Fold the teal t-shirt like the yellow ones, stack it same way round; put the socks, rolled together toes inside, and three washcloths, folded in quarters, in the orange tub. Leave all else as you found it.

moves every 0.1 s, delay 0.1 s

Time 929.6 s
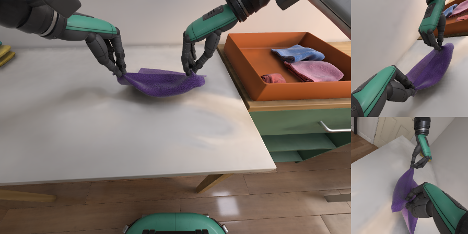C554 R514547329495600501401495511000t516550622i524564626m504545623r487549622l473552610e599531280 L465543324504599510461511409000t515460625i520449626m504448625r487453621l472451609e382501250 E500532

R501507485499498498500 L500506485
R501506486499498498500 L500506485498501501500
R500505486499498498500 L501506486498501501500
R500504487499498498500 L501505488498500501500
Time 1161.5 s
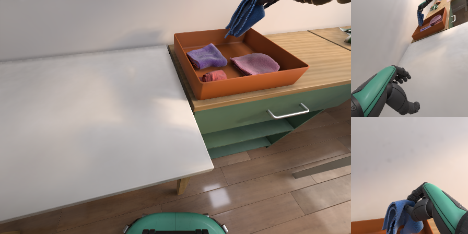C554 R571526401436561547522456587002t514542623i520559627m502558626r488549622l472551610e605525275 L383536297508599512444514418066t515494624i521412625m504412625r488412621l473412610e375543209 E500532

hold
R500499500
hold
hold
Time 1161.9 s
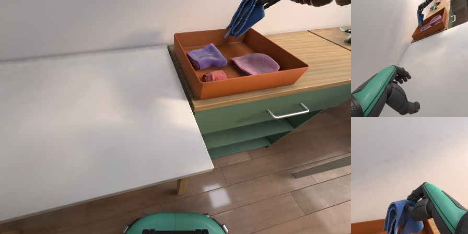C554 R571526401435560547523456587002t514542623i520559627m502558626r488549622l472551610e606525275 L383536297508599512444514418066t515494624i521412625m504412625r488412621l473412610e375543209 E500532

hold
hold
hold
hold
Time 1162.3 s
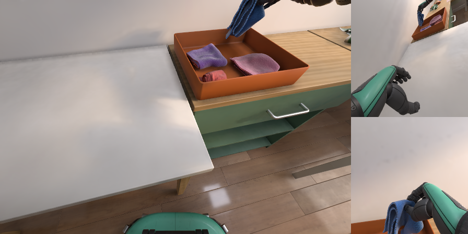C554 R571526401435560547522456587002t514542623i520559627m502558626r488549622l472551610e605525275 L383536297508599512444514418066t515494624i521412625m504412625r488412621l473412610e375543209 E500532

hold
hold
hold
hold
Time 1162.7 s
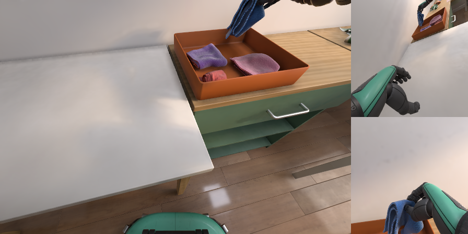C554 R571526401435560547522456587002t514542623i520559627m502558626r488549622l472551610e605525275 L383536297508599512444514418066t515494624i521412625m504412625r488412621l473412610e375543209 E500532

hold
hold
hold
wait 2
R495496496499500498500
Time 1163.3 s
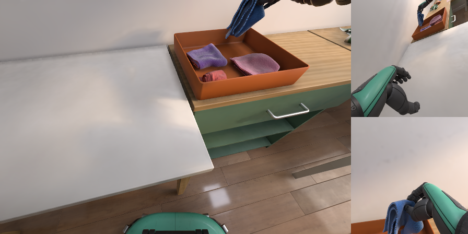C554 R571526401435560547522456587002t514542623i520559627m502558626r488549622l472551610e605525275 L383536297508599512444514418066t515494624i521412625m504412625r488412621l473412610e375543209 E500532

R490492492499499495500
R487489490499499493500
R486489489499500492500
R485489488499499492500
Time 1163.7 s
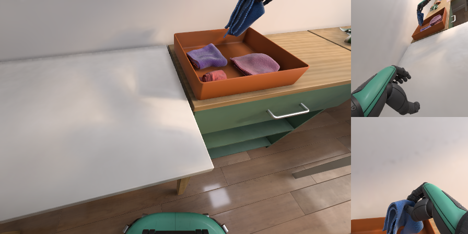C554 R567523398440566545518456588002t514542623i520559627m502558626r488549622l472551610e607522274 L383536297508599512444514418066t515494624i521412625m504412625r488412621l473412610e375543209 E500532

R484489488499499491500
R482488487498499491500e501483495
R480488486498499490500
R479489484499499490500
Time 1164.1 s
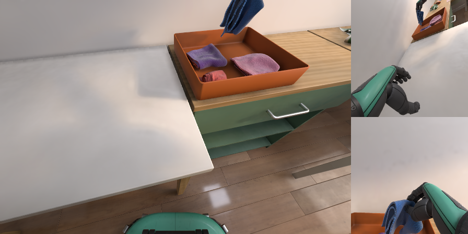C554 R560519393447573544512455589002t515542623i520559627m502558626r488549622l472551610e608516272 L383536297508599512444514418066t515494624i521412625m504412625r488412621l473412610e375543209 E500532

R479492484499499489500
R479493484498499489500
R477495483497499490500
R476497482496500492500
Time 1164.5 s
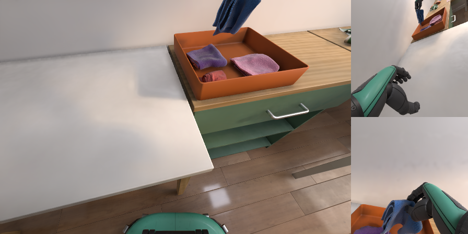C554 R551516385460582541503456590002t515542623i520559627m502558626r488549622l472551610e607511271 L383536297508599511444514418066t515494624i521412625m504412625r488412621l473412610e375543209 E500532

R476498481495501494500l500499500
R475498480495502494500
R474499480495502494500e492486502
R473499480495502494500e491485502
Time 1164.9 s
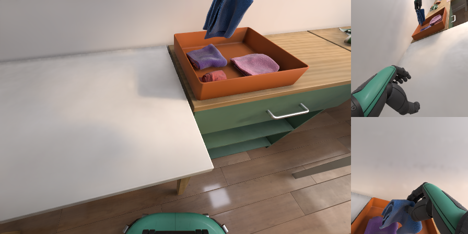C554 R540515377470588536500462593002t515541623i520559627m502558626r488549622l472550610e605507271 L383536297508599512444514418066t515494624i521412625m504412625r488412621l473412610e375543209 E500532

R474499479495502494500t505530484e489486504
R473499478494502494500e487486505
R472499478494502493500
R471498477494502493500
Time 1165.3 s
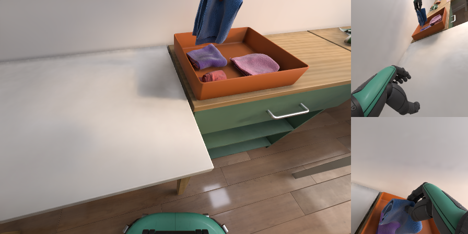C554 R529516368479593530500469595002t515541623i520559627m502558626r488549622l472550610e601501273 L383536297508599512444514418066t515494624i521412625m504412625r488412621l473412610e375543209 E500532

R471499477494502494500r500499500
R472499477494502494500
R472499477494502493500
R472499477495502493500t505531484e477483504
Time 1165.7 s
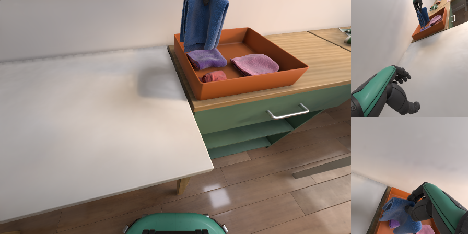C554 R517516358489597522501478597002t515541623i520559627m502558626r487549622l472550610e593495276 L383537297508599512444514418066t515494624i521412625m504412625r488412621l473412610e375543209 E500532

R472500477495502494500
R472499477494502494500
R472499477494502495500
R472500476494503497500m503487494
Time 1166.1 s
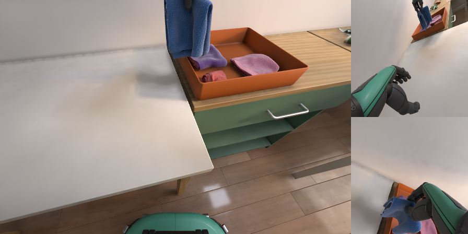C554 R507516349497599516502484599002t514541623i520559627m502558626r487548622l472550610e583489278 L383536297508599512444514418066t515494624i521412625m504412625r488412621l473412610e375543209 E500532

R472501474494503499500e476490502
R470502472494503500500e476490501
R469502471494503501500e476492501
R469503471494503501500e475494501
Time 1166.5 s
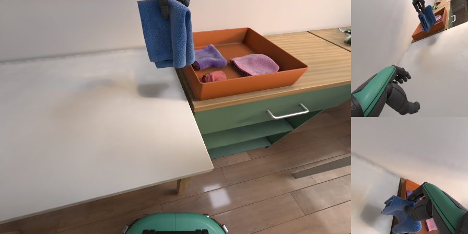C553 R493517336500600506507494600003t515541623i520558627m504558626r487548622l472550610e573485279 L383537297508599512444514418066t515494624i521412625m504412625r488412621l473412610e375544209 E500532

R470504472494503501500e475495501
R471505473494502501500
R473505474494502501500
R476507476494503500500
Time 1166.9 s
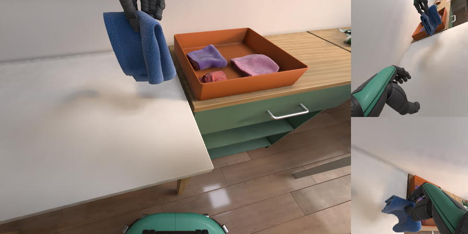C553 R481519325499600499510501599003t515540623i520558627m504558626r487548622l472550610e562482280 L383537297508599512444514418066t515494624i521412625m504412625r488412621l473412610e375543209 E500532

R478507480495503500500
R482507483495502501500
R485508485495502501500
R489508489495502500500
